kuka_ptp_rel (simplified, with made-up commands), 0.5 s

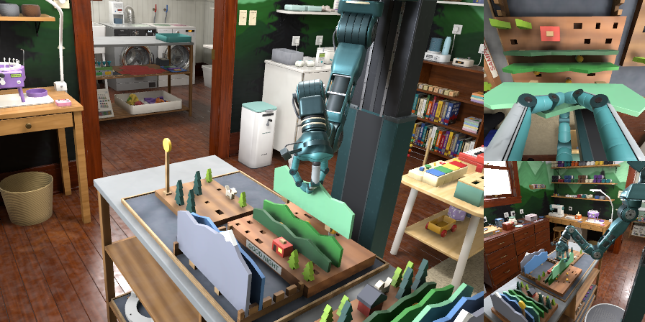R joints -26 22 115 23 -105 159, 431 218 180, -6 -1 -100, -50 -87 4, 2, tips 0 -6 147, 5 3 147, -14 8 152. Torso joints 691. Base. Camera 1149 875 645, -56 -74 -39, -81 58 6

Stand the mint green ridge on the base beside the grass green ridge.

PTP_REL {A1 -0.49, A2 -4.35, A3 -3.62, A4 -0.23, A5 7.68, A6 -2.63}
GRIP(26.9)
